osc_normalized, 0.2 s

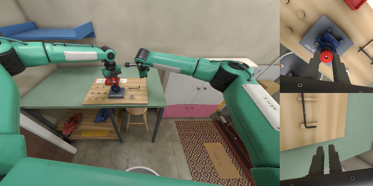R 719 61 148, 50 6 -87, 82 28 49, 10. L 643 249 121, 0 0 -100, 63 -77 0, 24. Camera 138 10 535, 71 8 -70, 11 -99 0

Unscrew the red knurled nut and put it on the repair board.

[0.000, 0.000, 0.000, 0.000, 0.000, 0.000, 0.82, 0.001, -0.001, 0.006, 0.001, 0.002, 0.716, 1.00]
